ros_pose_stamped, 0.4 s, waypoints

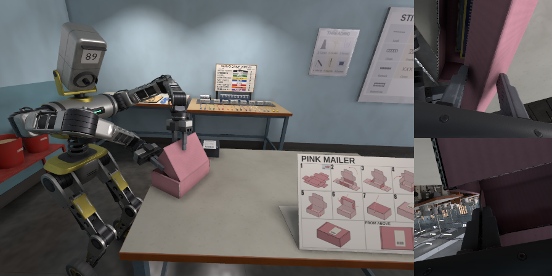R 492 -26 117, 91 -18 -36, 20 98 1, 2. L 526 62 181, 9 -19 -98, 98 -18 13, 41. Base. Camera 900 -600 541, -32 87 -39, 93 36 4
right_pose: {position: {x: 0.4916, y: -0.0261, z: 0.1167}, orientation: {x: 0.087, y: 0.820, z: -0.053, w: 0.563}}
right_gripper: {position: 0.0021}
left_pose: {position: {x: 0.5263, y: 0.0624, z: 0.1806}, orientation: {x: 0.768, y: 0.632, z: -0.023, w: 0.103}}
left_gripper: {position: 0.0406}
base: {forward: 0.0000, left: 0.0000, turn_left: 0.000}

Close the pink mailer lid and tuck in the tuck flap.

right_pose: {position: {x: 0.4923, y: -0.0264, z: 0.1180}, orientation: {x: 0.087, y: 0.821, z: -0.055, w: 0.562}}
right_gripper: {position: 0.0141}
left_pose: {position: {x: 0.5260, y: 0.0620, z: 0.1777}, orientation: {x: 0.768, y: 0.631, z: -0.023, w: 0.103}}
left_gripper: {position: 0.0376}
base: {forward: -0.0002, left: 0.0000, turn_left: 0.000}
